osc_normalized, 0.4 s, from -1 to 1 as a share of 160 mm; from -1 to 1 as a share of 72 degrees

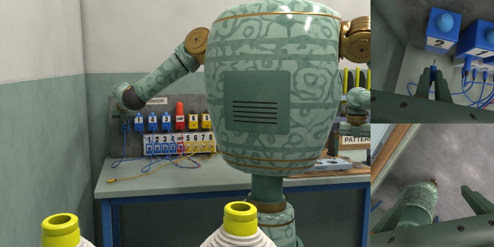R 363 -242 133, 0 0 -100, 0 -100 0, 110. L 281 761 180, 41 29 -86, 57 -82 -1, 11. Base. Camera -1039 -239 470, 88 45 -17, 45 -89 -1

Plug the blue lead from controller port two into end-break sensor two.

[0.000, 0.000, 0.000, 0.000, 0.000, 0.000, -1.00, 0.074, 0.057, 0.000, 0.000, 0.000, 0.000, 1.00, 0.000, 0.000, 0.000]
